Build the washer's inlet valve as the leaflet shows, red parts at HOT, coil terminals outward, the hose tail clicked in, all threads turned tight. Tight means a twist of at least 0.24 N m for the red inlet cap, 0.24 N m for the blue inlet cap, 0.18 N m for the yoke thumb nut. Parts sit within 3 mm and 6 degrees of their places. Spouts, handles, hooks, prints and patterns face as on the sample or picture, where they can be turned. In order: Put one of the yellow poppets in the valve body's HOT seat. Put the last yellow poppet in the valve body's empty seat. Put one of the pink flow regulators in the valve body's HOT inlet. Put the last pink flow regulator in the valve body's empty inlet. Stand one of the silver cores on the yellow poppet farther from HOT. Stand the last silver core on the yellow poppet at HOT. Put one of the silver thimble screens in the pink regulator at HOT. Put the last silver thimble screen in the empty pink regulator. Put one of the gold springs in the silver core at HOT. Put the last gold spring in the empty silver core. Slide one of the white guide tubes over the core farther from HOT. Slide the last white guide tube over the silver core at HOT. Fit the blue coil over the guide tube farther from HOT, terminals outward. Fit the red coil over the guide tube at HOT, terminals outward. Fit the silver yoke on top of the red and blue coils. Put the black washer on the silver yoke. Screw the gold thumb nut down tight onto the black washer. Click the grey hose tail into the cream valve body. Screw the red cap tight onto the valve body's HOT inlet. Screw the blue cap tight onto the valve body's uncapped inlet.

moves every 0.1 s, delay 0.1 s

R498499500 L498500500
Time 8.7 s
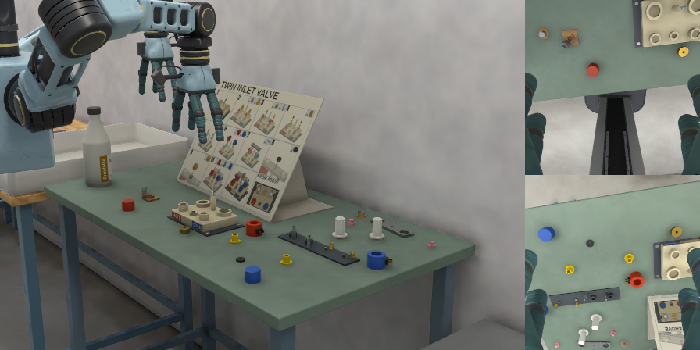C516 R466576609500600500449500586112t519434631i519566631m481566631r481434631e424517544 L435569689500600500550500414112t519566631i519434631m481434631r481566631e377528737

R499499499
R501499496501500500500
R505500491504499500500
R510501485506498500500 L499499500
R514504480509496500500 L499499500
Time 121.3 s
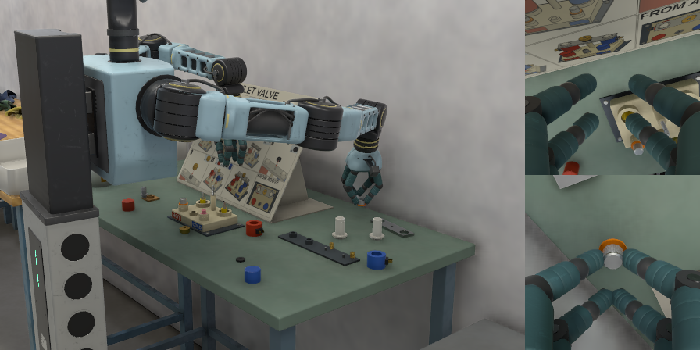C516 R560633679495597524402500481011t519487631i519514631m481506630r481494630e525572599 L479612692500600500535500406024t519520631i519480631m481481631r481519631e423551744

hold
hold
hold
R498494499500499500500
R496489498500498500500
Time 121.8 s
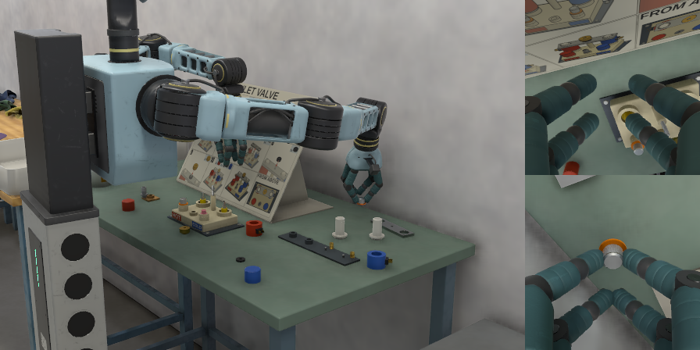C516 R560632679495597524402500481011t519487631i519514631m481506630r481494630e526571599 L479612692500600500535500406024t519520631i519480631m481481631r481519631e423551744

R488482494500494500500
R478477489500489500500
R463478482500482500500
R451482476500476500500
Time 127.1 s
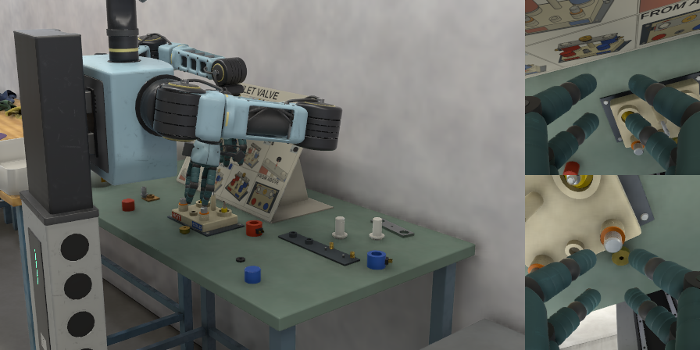C516 R460624651478597495519499402024t519480631i519520631m481518631r481482630e525572599 L479612692500600500535500406024t519520631i519480631m481481631r481519631e423551744

Rm500501500
hold
hold
R504499498500501500500i500499500m500499500r500502500 L499495500
R509500495t500504499i500493498m500494498r500507498 L498489502
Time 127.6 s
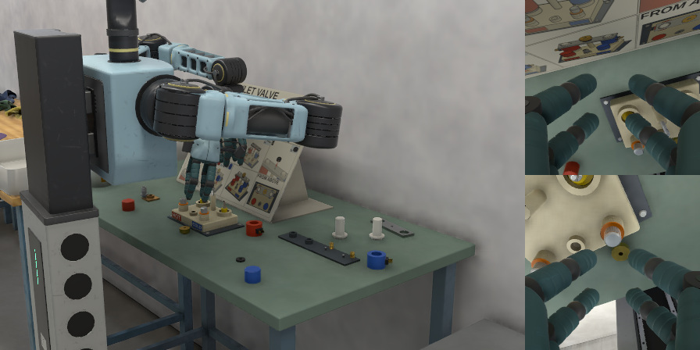C516 R460622651478597495519499402023t519480631i519520631m481519631r481481631e526571599 L479612692500600500535500406024t519520631i519480631m481481631r481519631e423551744

R520501490500503500500t500500501i500499500m500499500r500501500 L496480509
R530501485500504500500t500503499i500495498m500495498r500505498 L493472518
R542502479500506500500t500500501i500501501m500501501r500498501 L489465531
R551502476500507500500 L486461541
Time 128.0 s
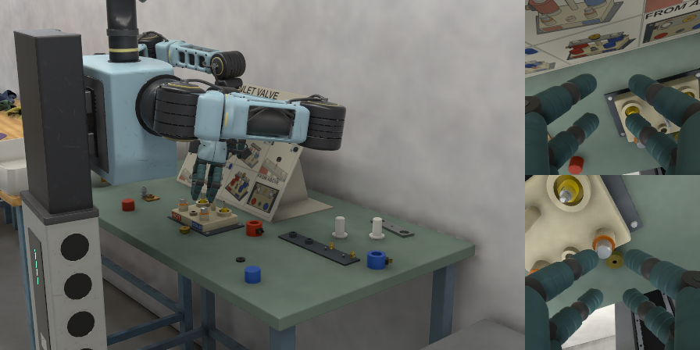C516 R464622650477597495517499401018t519482631i519517631m481517630r481484631e527571593 L478608694500600500535500406024t519520631i519480631m481481631r481519631e420550745

R556503473500508500500i500502501 L484461548
R558503472500508500500 L482461552
R559503471500508500500r500499500 L481463555
R560503471500508500500 L481463555
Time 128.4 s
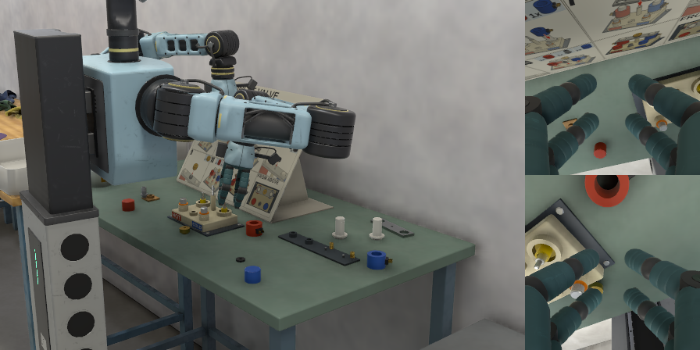C516 R482623641476597498508500400019t519482632i519517631m481517631r481483631e529570574 L474595709501600499535499406024t519520631i519480631m481481631r481519631e407549747

R560503471500508500500 L483467550
R560503471500509500500 L485471544
R560503471500509499500e488491463 L488478533
R560504471499508499500 L492484523e491497499
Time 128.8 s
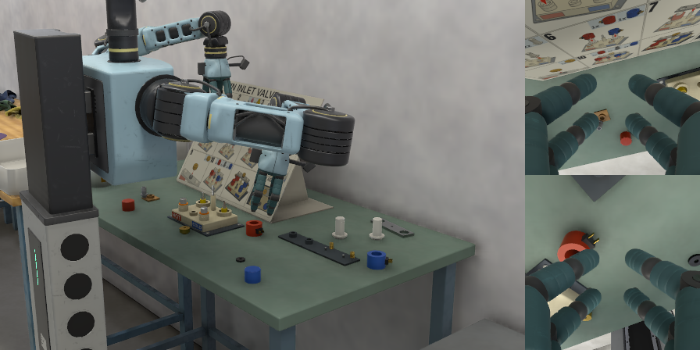C516 R501624632475597501499500400019t519482632i519518631m481517631r481482631e526569556 L469584725501600499535499406024t519520631i519480631m481481631r481519631e397549747

R560505472500508499500 L495491513
R558507472500508500500
R551512475500507500500
R543515479500506499500
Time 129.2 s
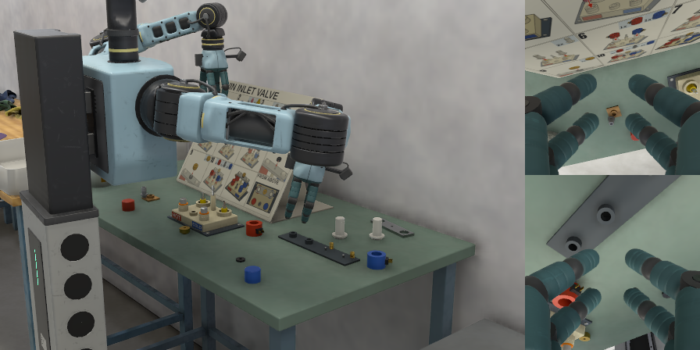C516 R520626623475597503490500401019t519482632i519518631m481517631r481482631e522566547 L467581731500600500535499406024t519520631i519480631m481481631r481519631e395548747

R529517486500504499500
R517515492
R507510496
hold
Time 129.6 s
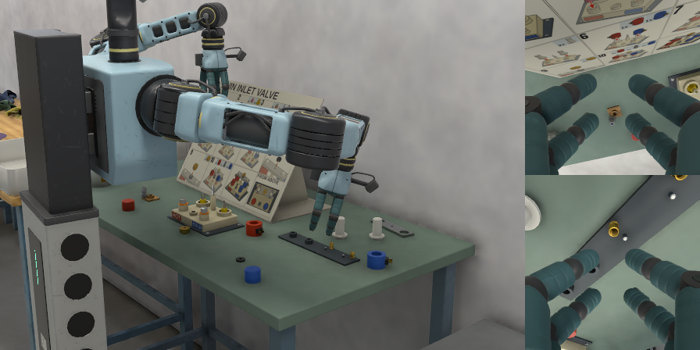C516 R532631618476597504485500401019t519482632i519518631m481517631r481482631e521567544 L467580732500600500535500406024t519520631i519480631m481481631r481519631e395548747

hold
hold
hold
R499503500
R499506500
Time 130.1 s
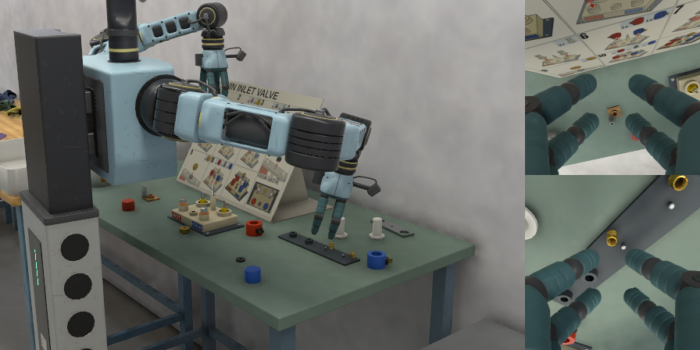C516 R532632618476597504484500401019t519482632i519518631m481517631r481482631e520567544 L467581732500600500535500406024t519520631i519480631m481481631r481519631e395548747

R499512500
R500517499
R499517499
R499514499
